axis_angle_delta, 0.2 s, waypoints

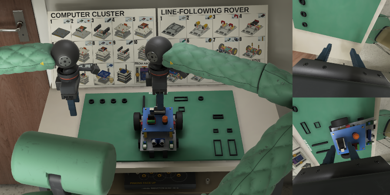R 680 -86 130, 0 0 -100, -98 -19 0, 39. L 590 187 150, 0 0 -100, -98 -20 0, 60. Camera -555 -355 1190, 75 19 -64, 21 -98 -4

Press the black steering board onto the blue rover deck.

right position: 0.0 -4.8 2.7; rotation: 0.50 0.77 0.39 0.1; gripper: 7.0
left position: 0.0 0.0 0.0; rotation: 0.84 0.52 0.16 0.1
